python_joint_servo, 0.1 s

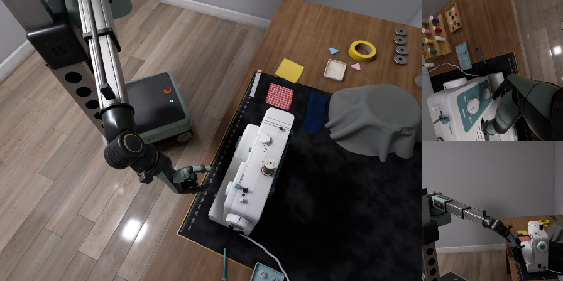R joints 93 85 206 211 42 -70 79, 165 -898 229, 96 -20 -21, -26 -26 -93, 35, tips 15 12 125, 15 82 126, 7 43 71, -10 41 61. Torso joints 678. Camera 105 -1134 899, 15 45 -88, 93 -36 -3
arm.servo_j([1.628, 1.490, 0.206, 0.211, 0.725, -1.224, 1.371])
arm.gripper.move(0.035)
arm.move_thumb(0.015, 0.012, 0.125)
arm.move_index(0.015, 0.082, 0.126)
arm.move_middle(0.007, 0.043, 0.071)
arm.move_ring(-0.010, 0.041, 0.061)
torso.move(0.678)

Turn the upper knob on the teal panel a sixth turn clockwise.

arm.servo_j([1.644, 1.525, 0.185, 0.191, 0.652, -1.169, 1.309])
arm.gripper.move(0.051)
arm.move_thumb(0.015, 0.000, 0.125)
arm.move_index(0.015, 0.093, 0.126)
arm.move_middle(0.007, 0.044, 0.074)
arm.move_ring(-0.010, 0.041, 0.065)
